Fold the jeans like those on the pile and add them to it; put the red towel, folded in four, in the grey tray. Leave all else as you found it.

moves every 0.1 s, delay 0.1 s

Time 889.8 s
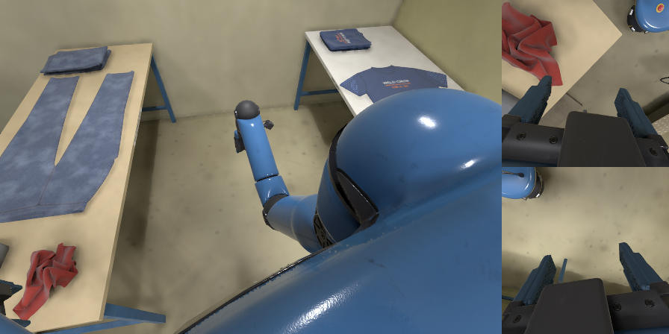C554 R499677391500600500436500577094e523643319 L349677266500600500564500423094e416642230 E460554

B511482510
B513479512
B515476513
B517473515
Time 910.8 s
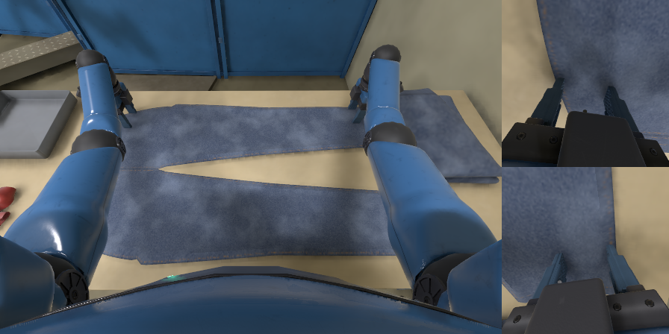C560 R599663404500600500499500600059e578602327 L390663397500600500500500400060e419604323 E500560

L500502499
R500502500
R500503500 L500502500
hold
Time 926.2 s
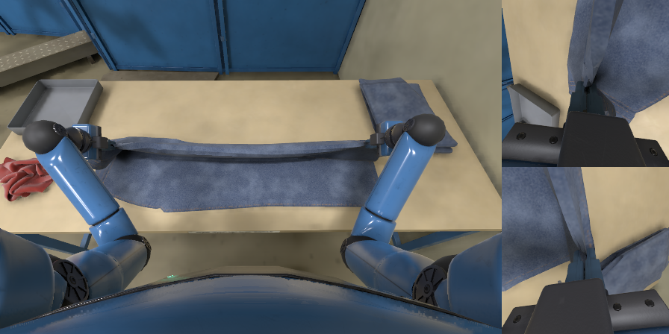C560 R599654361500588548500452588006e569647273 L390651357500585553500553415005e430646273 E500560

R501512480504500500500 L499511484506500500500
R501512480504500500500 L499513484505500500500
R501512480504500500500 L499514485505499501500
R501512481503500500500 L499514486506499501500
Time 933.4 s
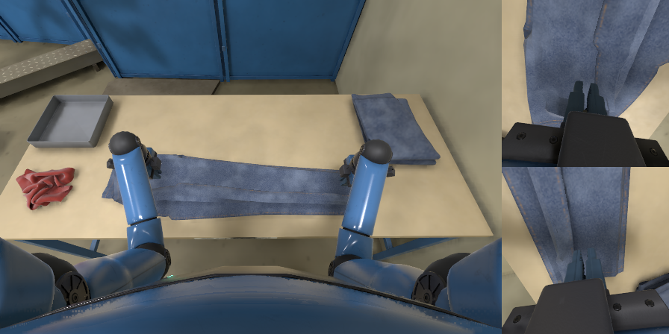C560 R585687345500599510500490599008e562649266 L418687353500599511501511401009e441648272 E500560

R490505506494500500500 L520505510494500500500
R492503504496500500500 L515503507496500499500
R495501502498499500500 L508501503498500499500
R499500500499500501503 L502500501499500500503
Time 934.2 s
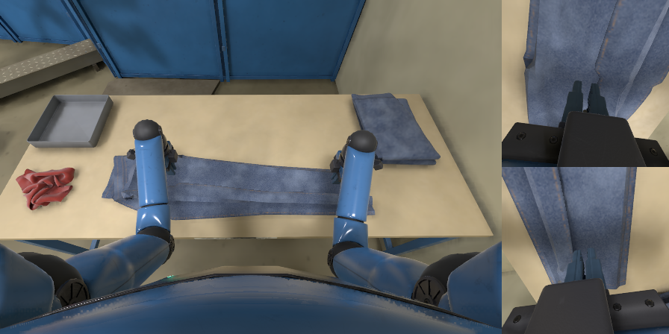C560 R580690348500600500500500600011e562648272 L427690357500600500501500400012e442645280 E500560

R500500500500500500497
hold
hold
R500502500 L501502500
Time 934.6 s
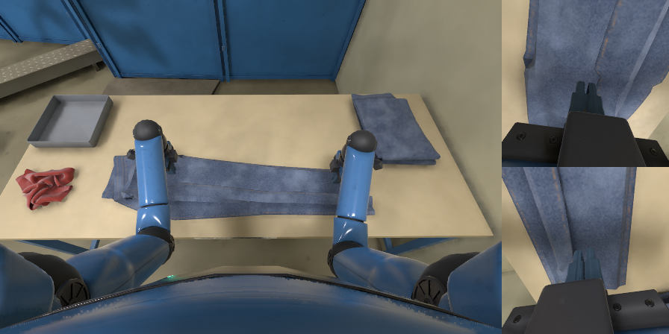C560 R580690348500600500500500600005e562648272 L428690357500600500501500400004e442645280 E500560

R500506501 L502506501
R500510501 L503509501
R500512501500500500504 L504511501500500500505
R500513501500500500504 L505513500500500500505
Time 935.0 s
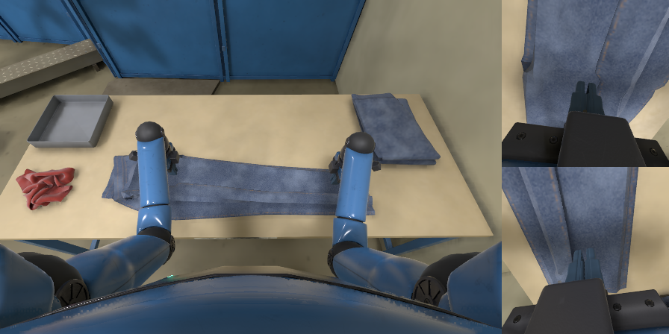C560 R580693348500600500500500600005e562648272 L429693358500600500501500400004e443645280 E500560

R500514501500500500495 L505514500500500500495
R500514500 L504514499
R500514499 L503514499
R500514499 L503515499
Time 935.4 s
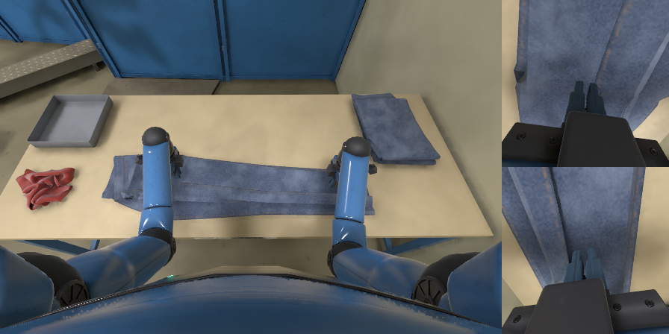C560 R580699349500600500500500600006e562648272 L430699358500600500501500400005e443645279 E500560

R500514498 L502515498
R500512496 L501513495
R500509494 L500510492
R500504491 L500505489
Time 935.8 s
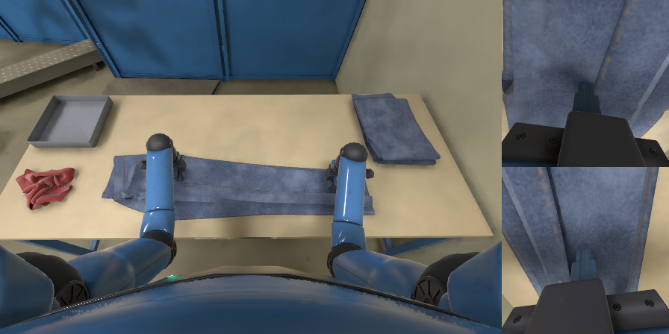C560 R580706347500600500500500600000e561648270 L431706356500600500501500400000e444646277 E500560

R500501490 L500501486
R500500489 L500499484
R500500488 L500500483
R500499488 L500500483
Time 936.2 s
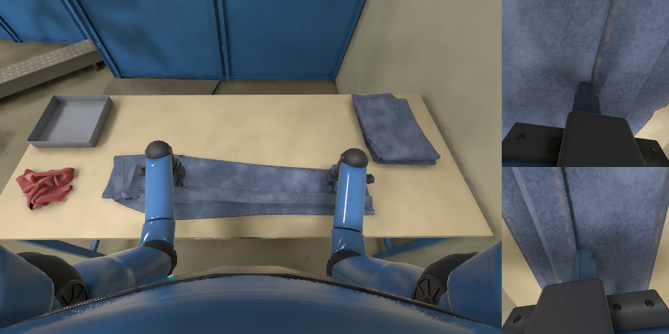C560 R580706343500600500500500600000e560649265 L431706349500600500501500400000e445648270 E500560

R500500488499499500500 L500500483499501500500
R500500490498499500500 L500500483498501500500
R500500490497500500500 L500500484497500500500
R500500491497500500500 L500500484496500500500
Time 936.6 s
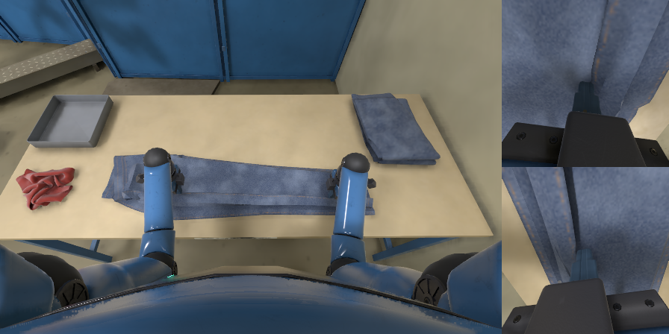C560 R580706338500600497499503600000e560650262 L431706342500600498500498400000e445650265 E500560

R500500491497500500500 L500499484496500500500
R500499491496500500500 L500499483497500500500
R501499490496500500500 L499500483497500500500
R500500490497500500500 L499500483497500500500
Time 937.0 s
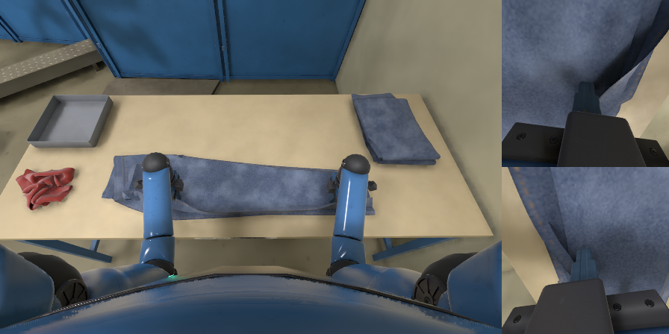C560 R580706334500600493499507600000e560650261 L431706335500600493500493400000e446650261 E500560

R500500490498500500500 L500500483497500500500
R500500490498500500500 L500499484497500500500
R500500489497500500500 L500499484
R500499489 L501500484498500500500
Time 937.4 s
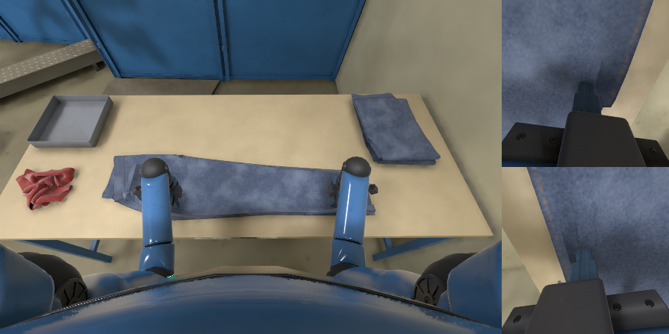C560 R580706329500599488499512599000e559650259 L431706327500599489500489401000e447651255 E500560

R500499489498500500500 L501499484498500500500
R500500489 L500499485498500500500
R500500490498500500500 L500499487498500500500
R500499492 L500500489
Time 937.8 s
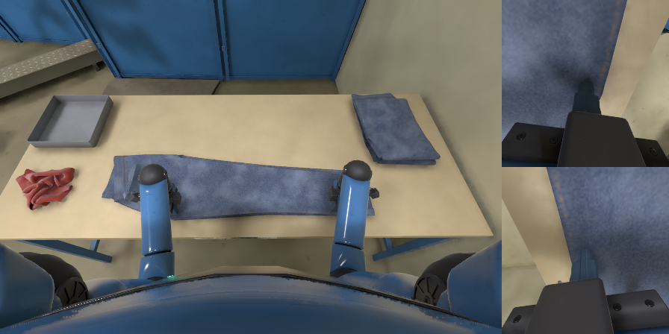C560 R580706325500599486499514599000e558651257 L431706322500599486500487401000e448651252 E500560

R500499495 L500500492
R500500497
hold
hold
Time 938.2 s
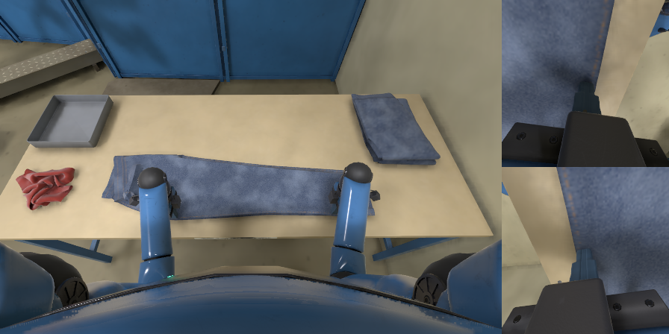C560 R580706323500599486499514599000e558651255 L431706319500599486500486401000e448651249 E500560

hold
R502491500 L497491500
R504483501502501500500 L494482501501500500500
R506478503503501500500 L491478503503499500500
R507478503503502500514 L489478503503499501500
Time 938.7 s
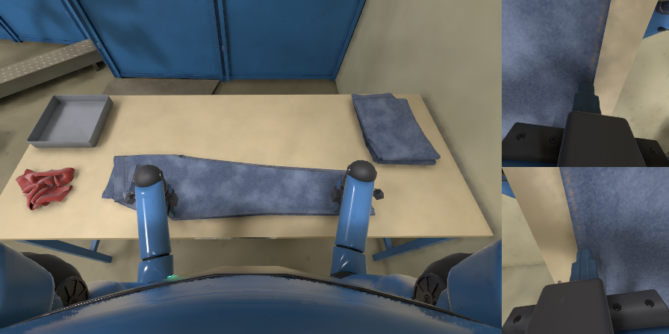C560 R582700324500599488500512599000e558651255 L429700319500599488501488401000e448651250 E500560

R508482504502508499508 L487482503502500501500
R509487505501514499511 L485487504
R510490506501516499500 L484491505501500500500
R510491505501516499512 L484492506
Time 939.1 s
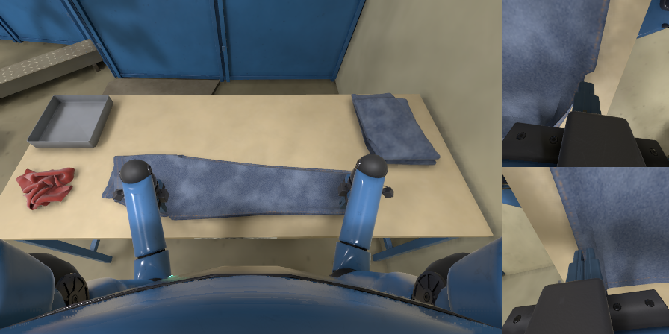C560 R586693326499600491518509598006e559651258 L423693321500600490501490400000e447651252 E500560

R510492504501517499500 L484492505501500500500
R510492505501517499516 L483492504
R510493505501517499500 L483492504501500500500
R510493505500516499505 L483493505
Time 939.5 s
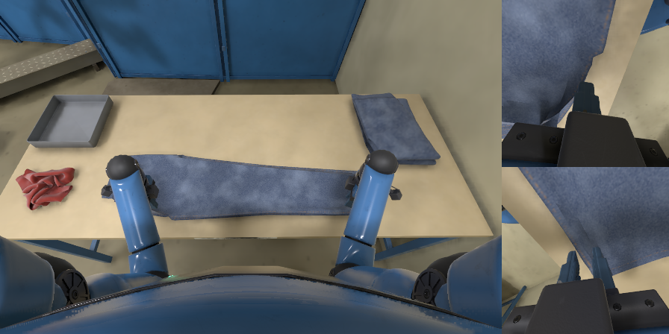C560 R589690328499600492539508592022e561650260 L416690323500600491501491400000e446651256 E500560

R511494505500516499500 L483494506501500500500
R511495506501517499505 L483495505502500501500
R510495506501517499500 L483494505
R511495506501516499506 L482494505501500500500
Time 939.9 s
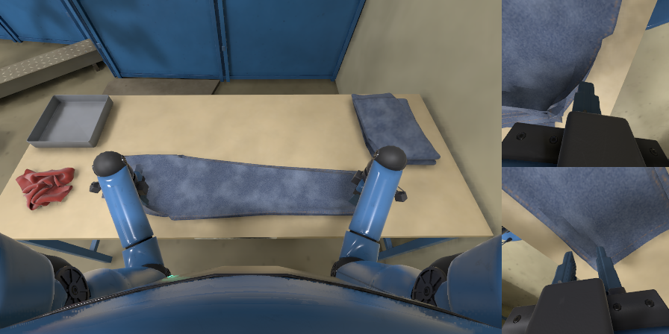C560 R595687330498600494564506577032e563649264 L408687326500600494501494400000e442650260 E500560

R511495506501516499500 L482495506501500500500
R511495506501517499505 L482496506501500500500
R511495507501517499500 L481496506501500500500
R511496507501516499505 L481496506501500500500
